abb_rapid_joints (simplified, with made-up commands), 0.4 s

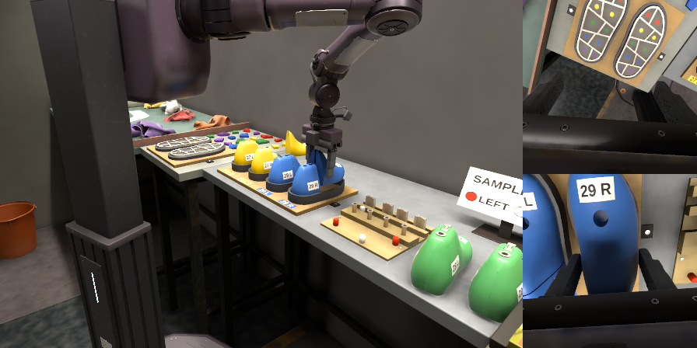R joints 97 72 -123 120 -66 -11 -25, 359 -308 92, 0 0 -100, -35 -94 0, 67. L joints 143 51 -143 98 -79 29 125, 482 357 329, 0 0 -100, 0 -100 0, 110. Torso joints 870. Base. Camera -516 -690 430, 78 52 -35, 55 -83 0
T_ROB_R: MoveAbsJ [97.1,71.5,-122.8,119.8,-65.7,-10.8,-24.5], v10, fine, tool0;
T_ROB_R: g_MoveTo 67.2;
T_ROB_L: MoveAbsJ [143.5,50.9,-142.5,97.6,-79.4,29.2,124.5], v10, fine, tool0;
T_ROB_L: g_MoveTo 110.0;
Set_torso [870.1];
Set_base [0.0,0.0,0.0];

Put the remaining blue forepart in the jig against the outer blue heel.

T_ROB_R: MoveAbsJ [97.0,71.0,-122.6,119.6,-65.6,-10.9,-24.2], v10, fine, tool0;
T_ROB_R: g_MoveTo 57.4;
T_ROB_L: MoveAbsJ [143.5,51.0,-142.6,97.6,-79.4,29.2,124.5], v10, fine, tool0;
Set_base [0.1,0.1,0.0];
